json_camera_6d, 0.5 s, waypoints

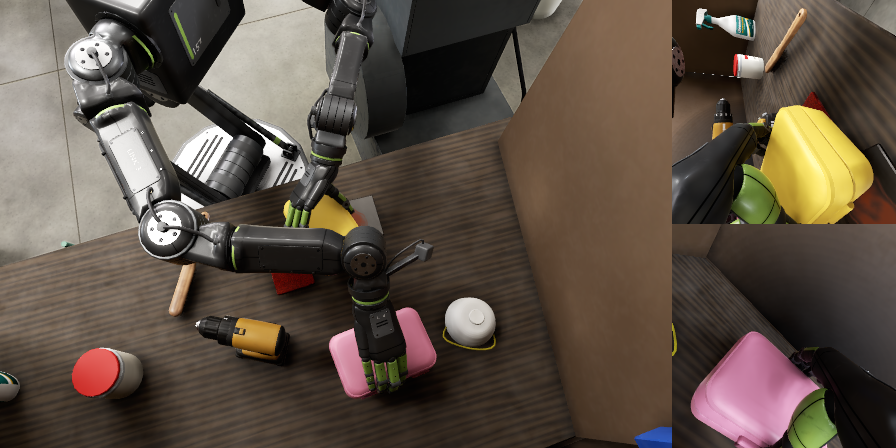R 78 222 805, -9 50 86, 37 82 -44, 96, tips 15 -14 122, 21 112 120, 4 112 123, -12 111 120, -28 104 103. L -24 1 911, 36 76 54, 85 -50 13, 96, tips 15 13 122, 21 -114 119, 4 -113 123, -13 -107 121, -28 -104 102. Camera 937, 0 -37 -93
{"right": {"position": [0.078, 0.222, 0.805], "rotation": [0.926, -0.280, 0.255, 0.368, 0.821, -0.436], "gripper": 0.096, "thumb": [0.015, -0.014, 0.122], "index": [0.021, 0.112, 0.120], "middle": [0.004, 0.112, 0.123], "ring": [-0.012, 0.111, 0.120], "little": [-0.028, 0.104, 0.103]}, "left": {"position": [-0.024, 0.001, 0.911], "rotation": [-0.372, -0.413, 0.831, 0.854, -0.504, 0.132], "gripper": 0.096, "thumb": [0.015, 0.013, 0.122], "index": [0.021, -0.114, 0.119], "middle": [0.004, -0.113, 0.123], "ring": [-0.013, -0.107, 0.121], "little": [-0.028, -0.104, 0.102]}}

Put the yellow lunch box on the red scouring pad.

{"right": {"position": [0.078, 0.221, 0.804], "rotation": [0.926, -0.281, 0.253, 0.368, 0.819, -0.439], "gripper": 0.096, "thumb": [0.009, 0.006, 0.123], "index": [0.022, 0.102, 0.123], "middle": [0.004, 0.101, 0.125], "ring": [-0.012, 0.095, 0.124], "little": [-0.028, 0.104, 0.102]}, "left": {"position": [-0.097, 0.048, 0.899], "rotation": [-0.372, -0.412, 0.832, 0.854, -0.503, 0.133], "gripper": 0.096, "thumb": [0.011, -0.003, 0.124], "index": [0.021, -0.098, 0.123], "middle": [0.005, -0.092, 0.126], "ring": [-0.013, -0.107, 0.121], "little": [-0.028, -0.103, 0.103]}}
